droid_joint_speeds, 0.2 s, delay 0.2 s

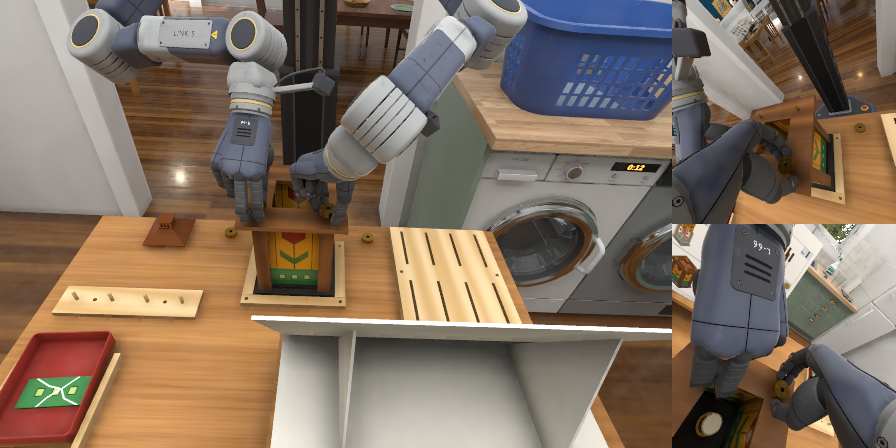R joints 26 50 -85 97 15 -86 71, 504 -53 188, 0 0 -100, 99 -12 0, 28, tips 15 25 123, 24 68 125, 6 67 125, -10 43 56, -22 42 51. L joints 9 70 -78 40 101 -99 -116, 504 57 187, 0 0 -100, 84 55 0, 27, tips 15 -25 125, 23 -67 125, 6 -68 125, -10 -43 56, -22 -42 51. Torso joints 755. Base. Camera 973 46 577, -74 4 -67, 0 100 6

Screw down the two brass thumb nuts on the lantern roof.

[0.30, 0.48, -0.23, -0.27, 1.54, 1.06, -2.10, 0.67, 0.000, 0.000, 0.000, 0.000, 0.000, 0.000, 0.000, 0.000, 0.000, 0.001, -0.001, 0.017, 0.004, -0.003, 0.012, 0.73, -0.32, -0.08, 1.06, -0.49, 0.98, 1.79, 0.67, 0.000, 0.000, 0.000, 0.000, 0.000, 0.000, 0.000, 0.000, 0.000, 0.000, 0.007, 0.025, 0.007, 0.010, 0.018, 0.002, 0.000, 0.000, 0.00]
